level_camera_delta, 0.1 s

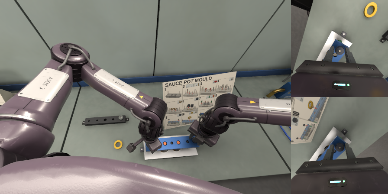R 243 607 178, -1 100 0, 75 0 -66, 36. L 17 609 159, 0 100 0, -52 0 85, 36. Base. Camera 1584, 0 81 58, 100 0 0

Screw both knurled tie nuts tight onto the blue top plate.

R500501500501500500482 L500501500500500500482
